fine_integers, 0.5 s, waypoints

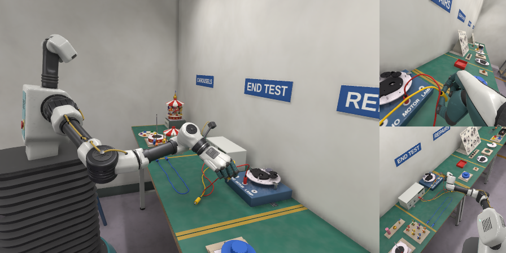R 482 -708 905, 45 -20 -87, -11 -98 17, 3, tips 18 33 106, 19 58 108, 7 44 66, -10 42 59, -22 40 53. Base. Camera -118 -1174 1281, 63 74 -25, 77 -64 3
48171,-70776,90466,28585,-951,7039,274,1776,3338,10641,1860,5810,10809,668,4415,6624,-965,4190,5895,-2167,4034,5321,0,0,0

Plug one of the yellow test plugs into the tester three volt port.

51639,-73940,89264,26845,-4452,12095,52,1811,3642,10518,1925,5429,10613,665,4415,6615,-969,4201,5884,-2145,4036,5310,-2,0,0
